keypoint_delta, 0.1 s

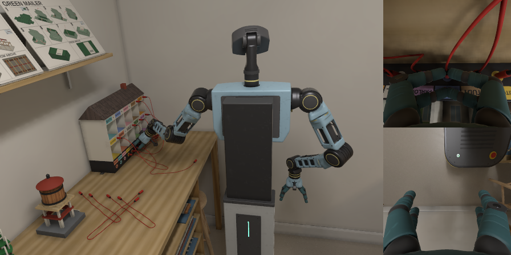R 479 1024 1438, 0 100 0, -96 0 27, 112, tips 19 -66 131, 19 66 131, -19 66 131, -19 -66 131. L -419 806 1796, -67 71 22, -31 0 -95, 2, tips 19 8 109, 19 -10 109, -19 -5 107, -19 4 108. Base. Camera 1681, -3 36 93, 100 8 0

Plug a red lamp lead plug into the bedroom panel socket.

R499500500501499500501500500m500500500r500500500 L499502500496495505493495496t500484485i500523476m500519480r500481479 B500500500
